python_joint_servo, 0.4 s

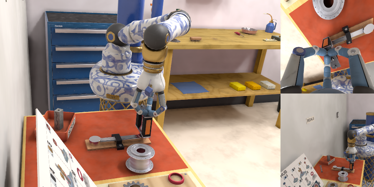R joints 112 -69 95 81 69 88 103, 538 244 117, 1 0 -100, -42 -91 0, 4, tips 0 -11 131, 8 6 133, -8 5 132. Torso joints 509. Base. Camera 1398 366 555, -91 -16 -39, -21 97 9
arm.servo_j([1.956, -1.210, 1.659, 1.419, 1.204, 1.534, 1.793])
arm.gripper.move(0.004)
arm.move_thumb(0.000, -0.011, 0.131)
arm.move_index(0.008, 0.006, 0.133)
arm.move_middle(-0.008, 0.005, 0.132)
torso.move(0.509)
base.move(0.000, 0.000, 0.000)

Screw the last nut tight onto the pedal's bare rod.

arm.servo_j([1.954, -1.232, 1.634, 1.417, 1.230, 1.554, 2.461])
arm.gripper.move(0.003)
arm.move_thumb(0.000, -0.012, 0.131)
arm.move_index(0.009, 0.006, 0.133)
arm.move_middle(-0.009, 0.005, 0.132)
